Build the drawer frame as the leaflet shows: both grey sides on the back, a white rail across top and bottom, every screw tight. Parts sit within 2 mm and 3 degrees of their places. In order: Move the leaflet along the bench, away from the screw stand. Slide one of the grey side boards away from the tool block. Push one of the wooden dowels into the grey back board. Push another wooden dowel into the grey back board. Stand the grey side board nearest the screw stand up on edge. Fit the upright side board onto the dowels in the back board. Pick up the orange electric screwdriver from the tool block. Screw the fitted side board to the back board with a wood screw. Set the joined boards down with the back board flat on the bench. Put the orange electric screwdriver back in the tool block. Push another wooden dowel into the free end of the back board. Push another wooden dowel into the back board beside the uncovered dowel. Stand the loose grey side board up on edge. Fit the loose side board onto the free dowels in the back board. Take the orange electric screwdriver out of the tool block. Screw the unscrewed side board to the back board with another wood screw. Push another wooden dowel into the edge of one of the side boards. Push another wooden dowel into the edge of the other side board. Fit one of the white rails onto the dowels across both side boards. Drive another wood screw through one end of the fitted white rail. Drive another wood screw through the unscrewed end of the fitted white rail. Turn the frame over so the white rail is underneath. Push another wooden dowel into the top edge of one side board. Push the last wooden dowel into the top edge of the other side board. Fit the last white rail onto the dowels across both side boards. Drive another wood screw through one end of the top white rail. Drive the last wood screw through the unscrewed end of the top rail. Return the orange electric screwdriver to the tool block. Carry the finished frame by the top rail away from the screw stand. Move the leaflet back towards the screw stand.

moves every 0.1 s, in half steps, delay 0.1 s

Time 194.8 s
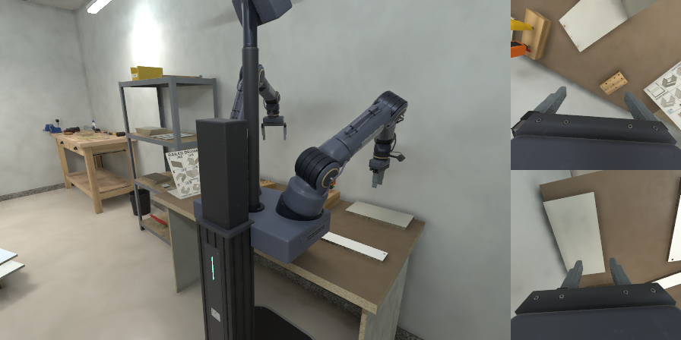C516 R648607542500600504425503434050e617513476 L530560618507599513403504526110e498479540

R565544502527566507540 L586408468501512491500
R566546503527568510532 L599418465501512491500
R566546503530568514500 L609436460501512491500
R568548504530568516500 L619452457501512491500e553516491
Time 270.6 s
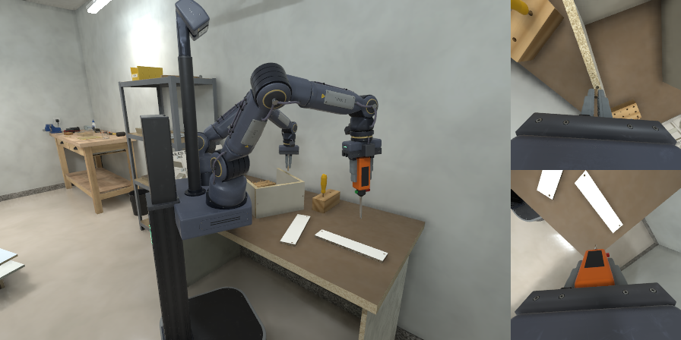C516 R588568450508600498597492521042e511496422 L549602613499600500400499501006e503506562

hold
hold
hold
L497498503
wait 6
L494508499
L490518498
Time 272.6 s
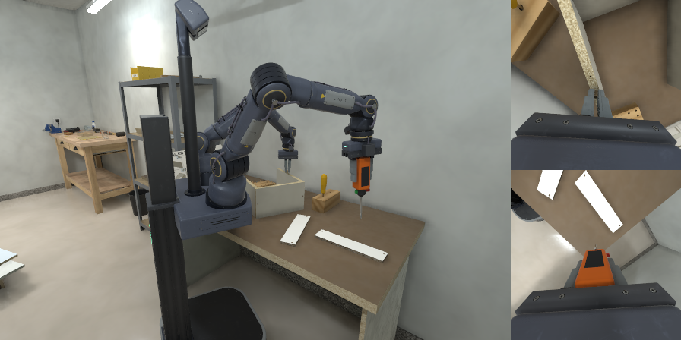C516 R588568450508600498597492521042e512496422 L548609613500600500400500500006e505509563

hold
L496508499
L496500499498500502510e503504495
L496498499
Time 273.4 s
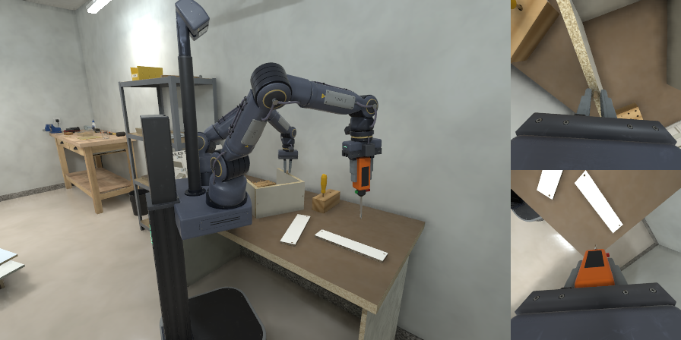C516 R588568450508600498597492521042e511496422 L548609613499600500400499500016e505509562

L498466502
L498472502
hold
hold
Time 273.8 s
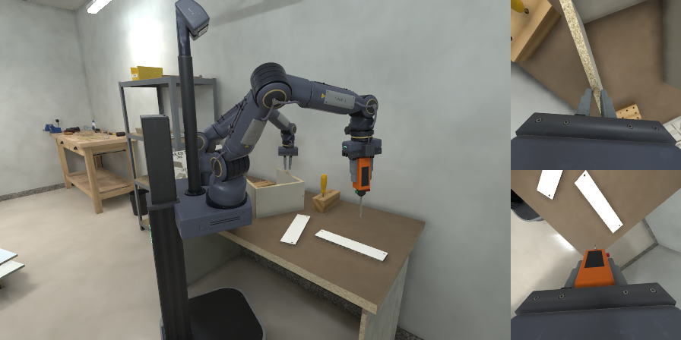C516 R588568450508600498597492521042e511496422 L548604613499600500400499500016e504507562

L498500502500500500484
hold
hold
hold
hold
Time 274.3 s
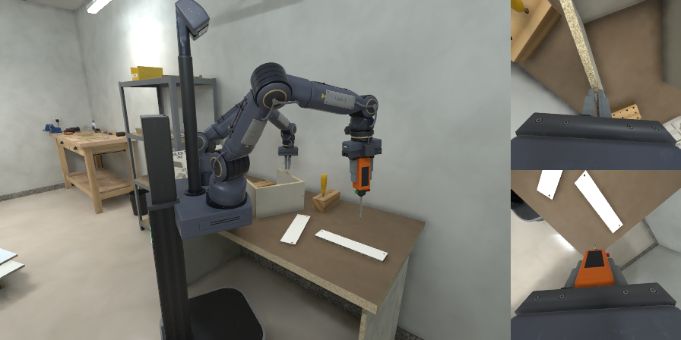C516 R588568450508600498597492521042e511496422 L548604613499600500400499500000e504507562

hold
L498502502
L496512501
L496524501
L496532501
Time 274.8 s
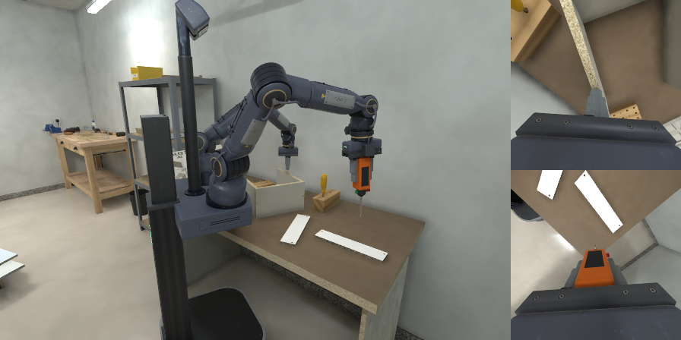C516 R588568450508600498597492521042e511496422 L548606613499600500400499500000e504507562

L496542499
L494552499
L494556499
L494552499
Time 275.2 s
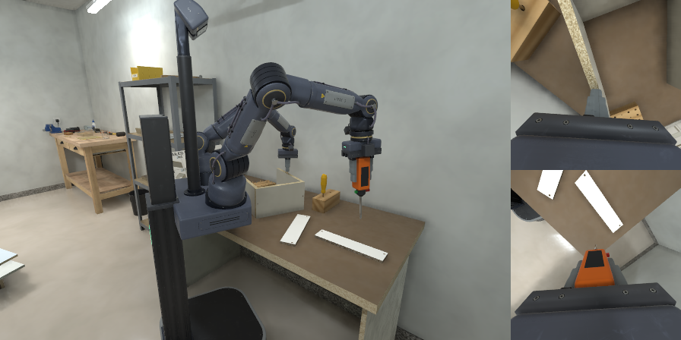C516 R588568449509600498597492521042e512496422 L548608613500600501400500500000e505508563

hold
hold
L494516499
L496486501498500502522
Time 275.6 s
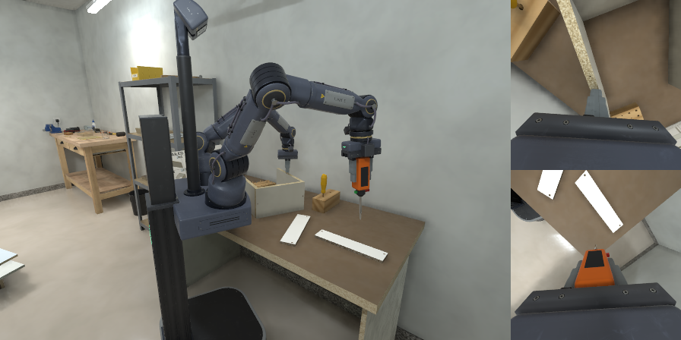C516 R587568449509600498597492521042e512496422 L548609613501600501400501501000e505509563

L491450512e484478496
L481418529
L462426561
L445454596
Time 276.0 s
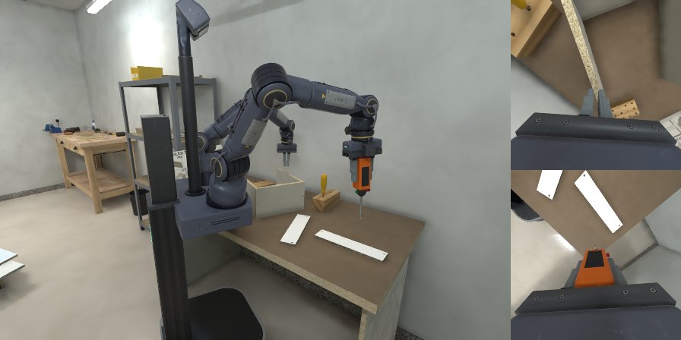C516 R588568450508600498598492521042e512496422 L545598617500600500400500501014e502505563

L437488617
L433516622e498518582
L438546613
L441568606
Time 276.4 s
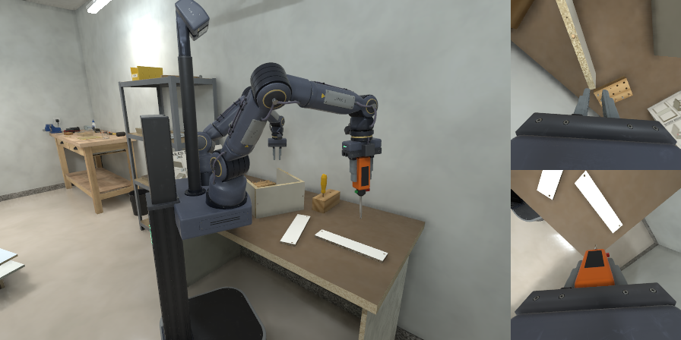C516 R588568450508600498597492521042e511496422 L532597641500600499400500501022e498503578

L450590593
L458606579
L468612560502500498500e514576565
L473614547e514580554
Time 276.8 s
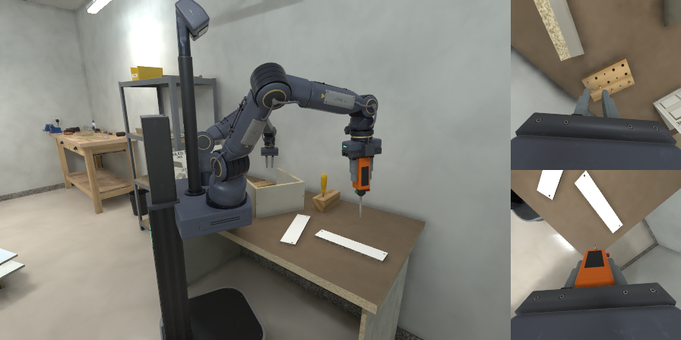C516 R588568450508600498597492521042e511496422 L523617660500600499400500501022e500515596

L481592531
L488564518
L494530509
hold
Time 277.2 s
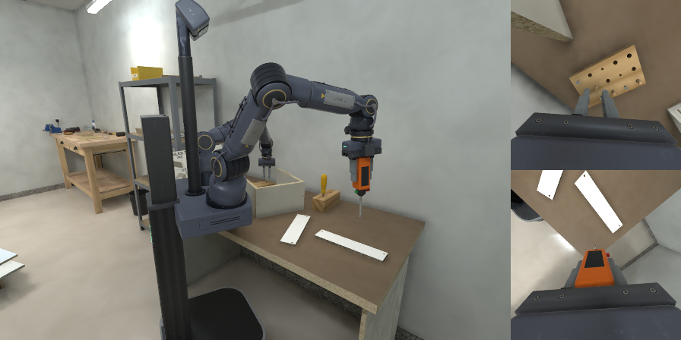C516 R588568450508600498597492521042e511496422 L519635666500600500400500500022e502528605

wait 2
L498500500
hold
L500500500
L500500500
hold
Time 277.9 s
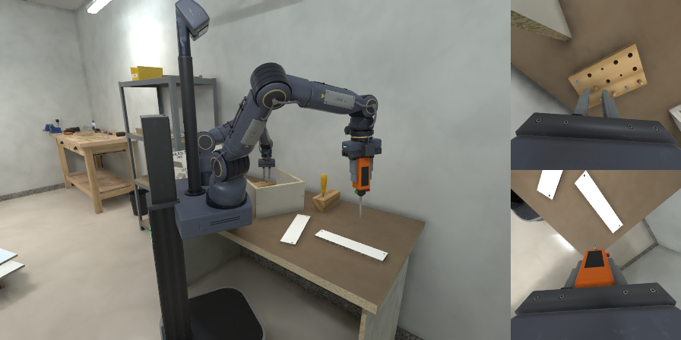C516 R588568450508600498597492521042e511496422 L519635666500600500400500500022e502529606

hold
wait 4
L496514499
L496530499
L496534499
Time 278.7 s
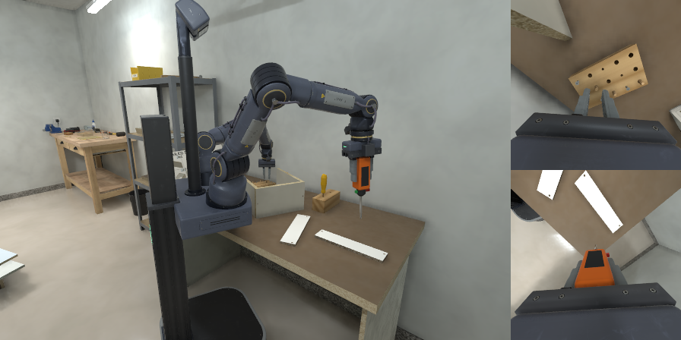C516 R588568450508600498597492521042e511496422 L519636666500600500400500500022e502530606

L498530500
L498516500
L498506498498500500500
hold
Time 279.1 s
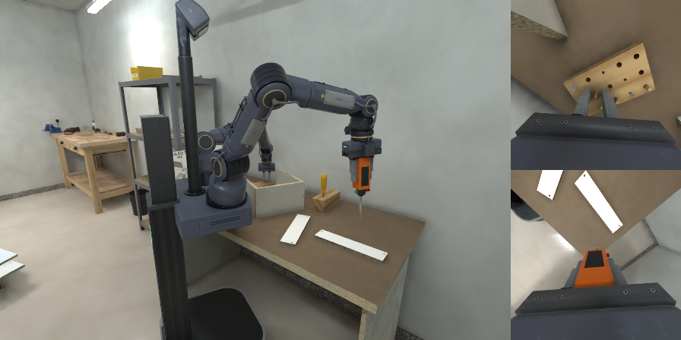C516 R588568450508600498597492521042e511496422 L519642666500600500400500500022e502534607

L498500500500500500478
hold
hold
hold
hold
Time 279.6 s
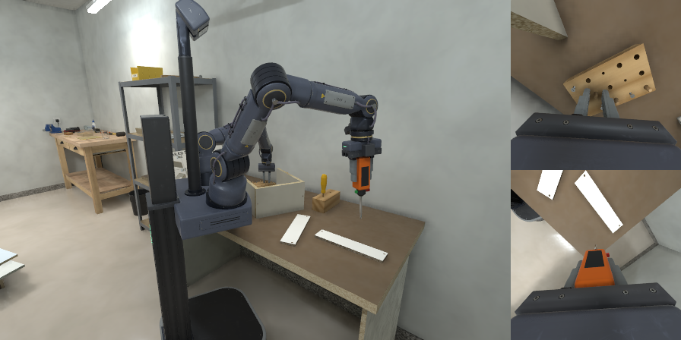C516 R588568450508600498597492521042e511496422 L519643666500600500400500500019e502534608

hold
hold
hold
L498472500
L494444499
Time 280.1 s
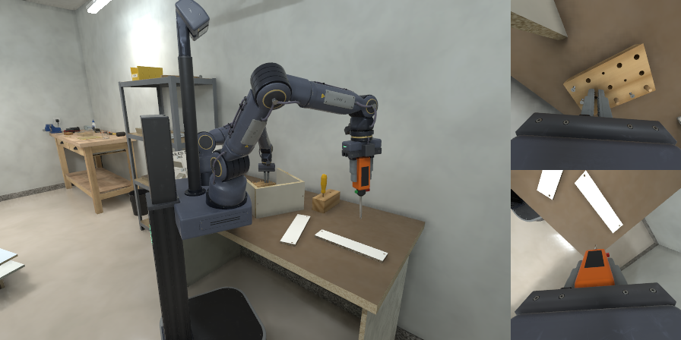C516 R588568450508600498597492521042e511496422 L519643666500600500400500500006e502534608

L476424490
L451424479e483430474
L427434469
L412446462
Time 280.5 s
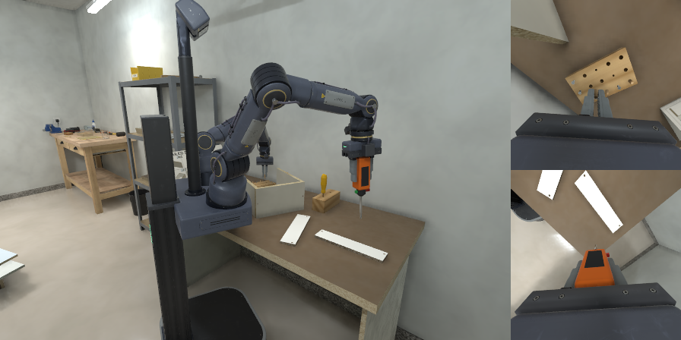C516 R588568450508600498597492521042e511496422 L515629664500600500400500501007e499522604

L424464466
L446476476
L472488488
L491496496
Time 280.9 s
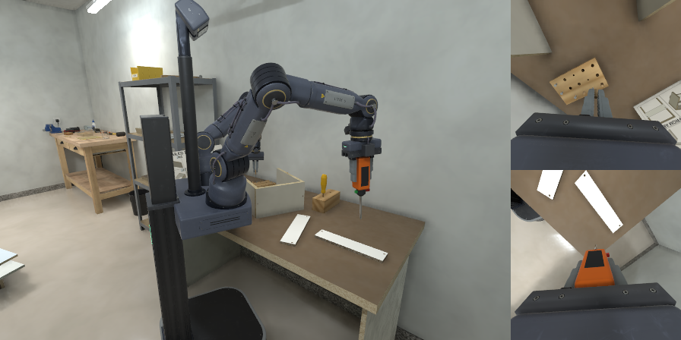C516 R588568450508600498597492521042e511496422 L500621657501600500400501500006e493508600

hold
hold
hold
B499494500
B498482500
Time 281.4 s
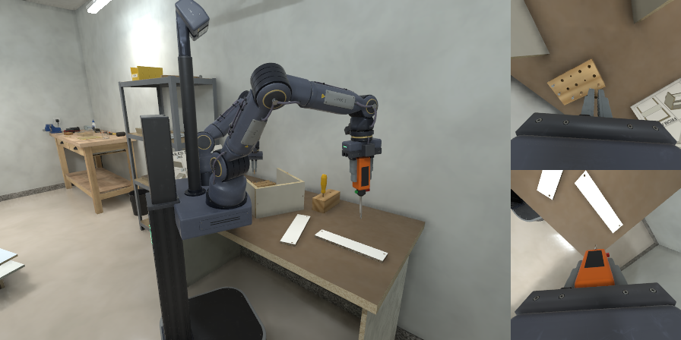C516 R588568450508600498597492521042e511496422 L499620656500600500400500500006e492508600

B496469500
B495458500
B494449500
B493442500
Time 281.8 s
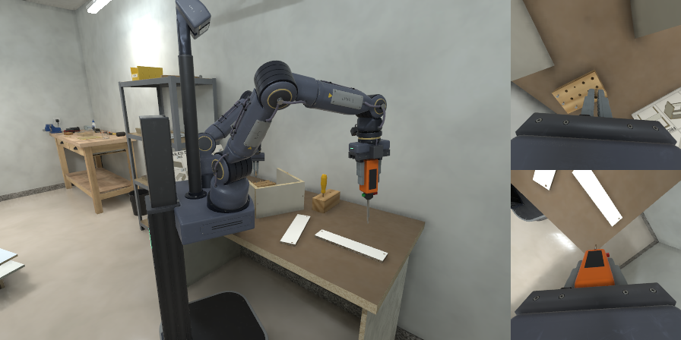C516 R591568439508600498597492521042e515496411 L502620645500600500400500501006e496508588

B492436500
B492434499
B493435499
B493438500
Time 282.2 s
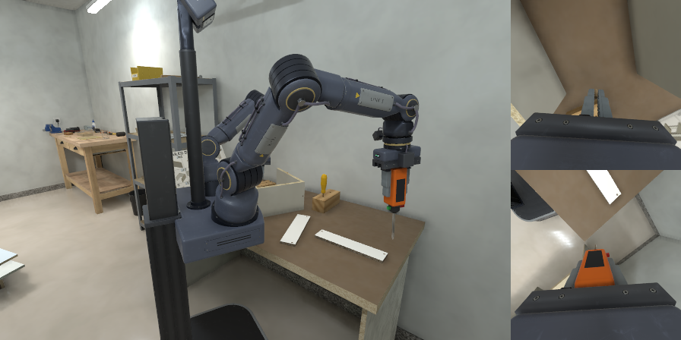C516 R600568414508600498598492521042e523496386 L511620620500600500400500501006e504508563

B493442500
B494452500
B495462500
B497474500
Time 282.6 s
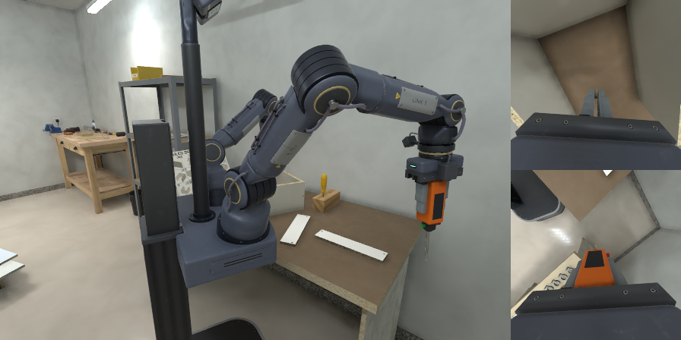C516 R608569390508600498598492521042e531496362 L519620596500600500400500501006e512508540

B499486500
hold
hold
hold
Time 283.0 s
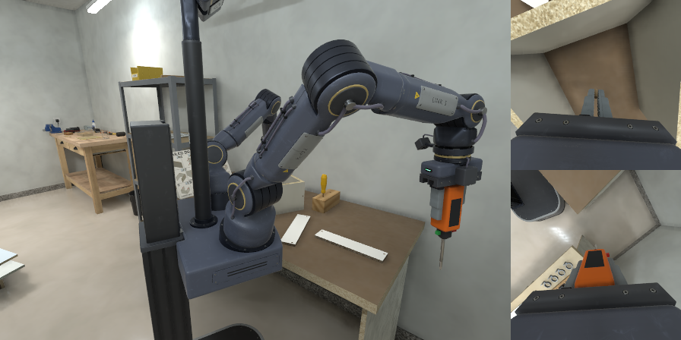C516 R610568384508600498598492521042e533496356 L521620590500600500400500501006e514508534

hold
hold
hold
hold
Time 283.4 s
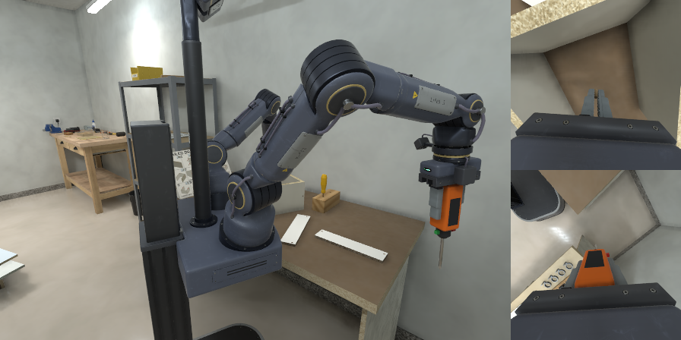C516 R610568384508600498598492521042e533496356 L521620590500600500400500501006e514508534

L484474500
L463448500
L431430499
L402430498
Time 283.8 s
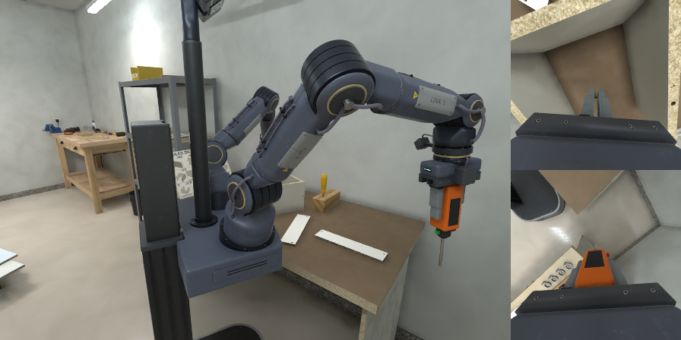C516 R610568384508600498598492521042e533496356 L518615590500600500400500501006e511504532

L382444498
L379466499500500500500e438460504
L404486499
L433494499
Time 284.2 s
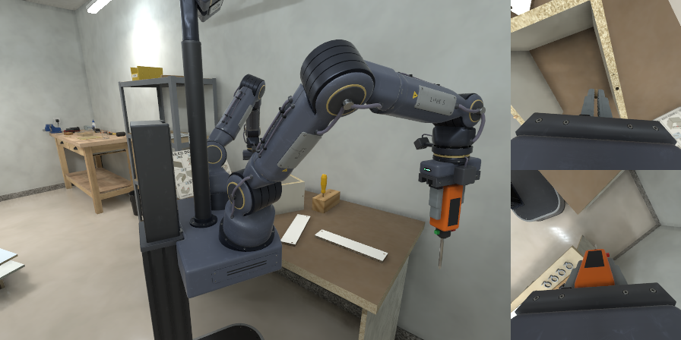C516 R610568384508600498598492521042e533496356 L496604589501600500400501501006e497492532

L466498498
hold
hold
hold
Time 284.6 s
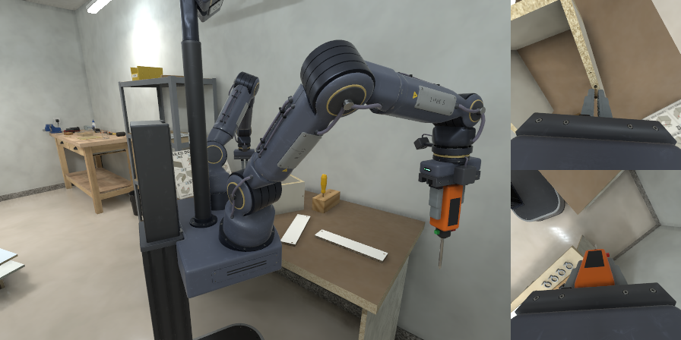C516 R610568384508600498598492521042e533496356 L487603589501600500400501501006e493490533

hold
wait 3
L498510498
L499520496
L498526498
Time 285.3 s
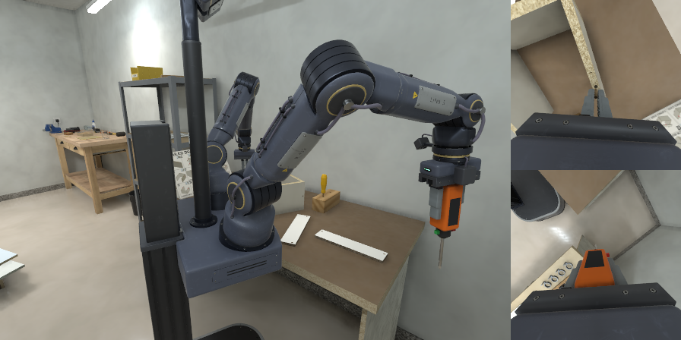C516 R610568384508600498598492521042e533496356 L487604589501600500400501501006e493491533

L498524498
L496524499
L498524498
L498522498
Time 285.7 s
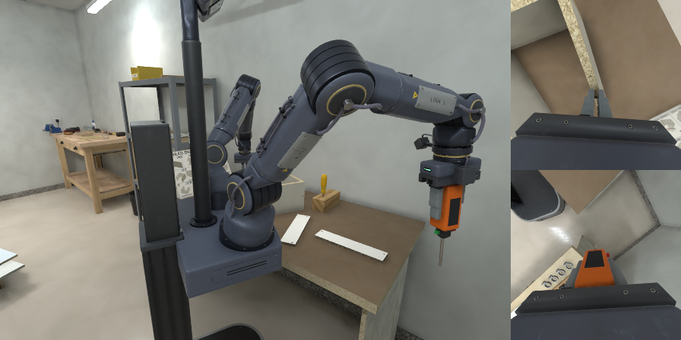C516 R610568384508600498598492521042e533496356 L487608589501600500400501501006e494493536

hold
hold
hold
L498506500
L498500500498500500510
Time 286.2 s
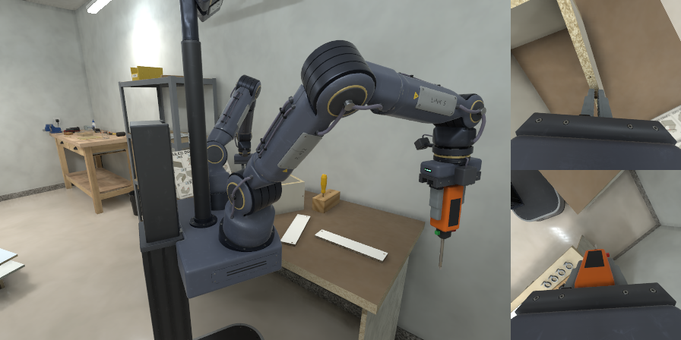C516 R610568384508600498598492521042e534496356 L487609589501600501400501500006e494493536

L498498502
hold
L498498502
hold
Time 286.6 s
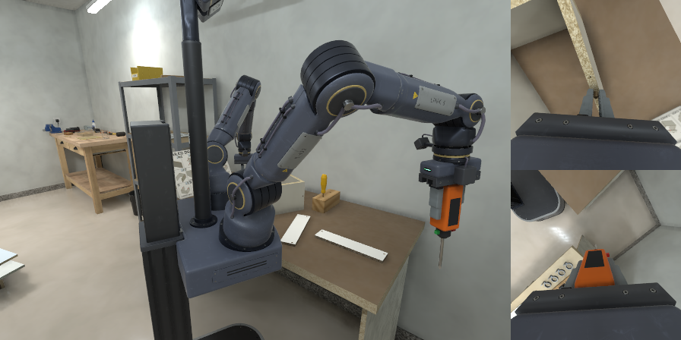C516 R610568384508600498598492521042e533496356 L487609589501600500400501500016e494493536

hold
L498496500
L498482500
L498468502
L498472502
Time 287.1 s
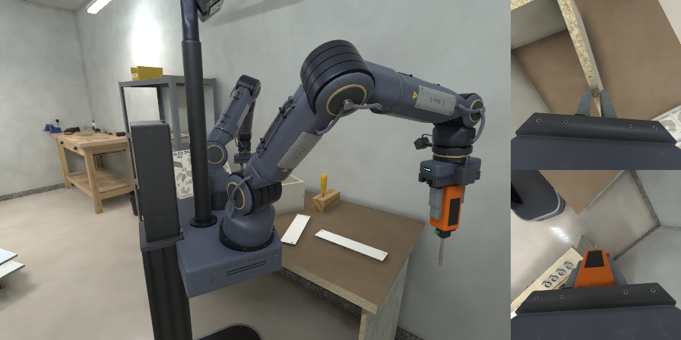C516 R610568384508600498598492521042e533496356 L487608589501600500400501500016e494493535

hold
hold
L498502500500500500484
L498500500
